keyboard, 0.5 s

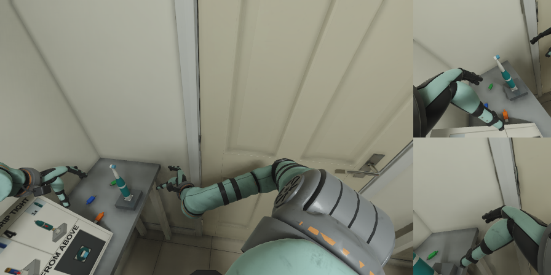R -160 547 409, -87 42 27, 30 0 96, 81, tips 13 -10 103, 18 89 104, 3 90 105. L -389 443 288, 17 99 2, 12 0 -99, 81, tips 13 10 103, 20 -89 104, 5 -89 105. Base. Camera 677, 0 64 77, 100 -1 0

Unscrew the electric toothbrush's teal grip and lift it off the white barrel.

R> a27 s15 e7 x12 thumb 0 11 1 index 0 -11 1 middle 0 -12 0 L> d1
